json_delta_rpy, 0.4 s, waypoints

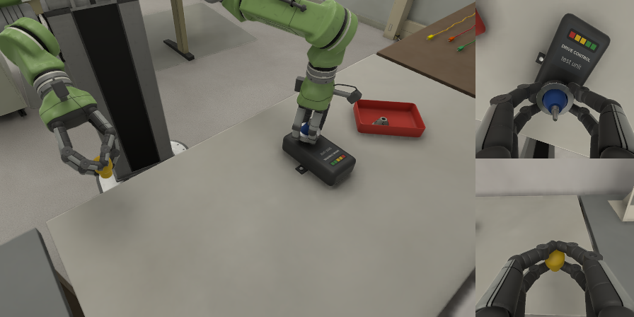R 556 -129 942, 79 16 -59, 19 -98 0, 0, tips 20 -2 144, 18 7 146, -18 14 146, -18 -14 146. L 595 329 853, 0 0 -100, 56 -83 0, 37, tips 19 27 145, 18 -26 145, -18 -28 146, -18 29 146. Base. Camera 1012 -98 1354, -61 33 -72, 49 87 -1

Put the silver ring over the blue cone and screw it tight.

{"right": {"position": {"x": -0.1, "y": 0.0, "z": 0.0}, "thumb": {"thumb_x": -1.2, "thumb_y": 18.4, "thumb_z": -11.3}, "index": {"index_x": 0.0, "index_y": -34.1, "index_z": -22.2}, "middle": {"middle_x": 0.0, "middle_y": -33.4, "middle_z": -18.4}, "ring": {"ring_x": 0.0, "ring_y": 35.2, "ring_z": -20.2}}, "left": {"position": {"x": -0.8, "y": 0.1, "z": 1.0}, "rotation": {"roll": 0.4, "pitch": -0.1, "yaw": -55.1}, "grip": 0.18, "thumb": {"thumb_x": -1.3, "thumb_y": -30.7, "thumb_z": -14.7}, "index": {"index_x": 0.0, "index_y": 42.0, "index_z": -22.0}, "middle": {"middle_x": 0.0, "middle_y": 44.9, "middle_z": -23.9}, "ring": {"ring_x": 0.0, "ring_y": -46.0, "ring_z": -24.0}}, "base": {"forward": 0.0, "left": -0.1, "turn_left": 0.0}}
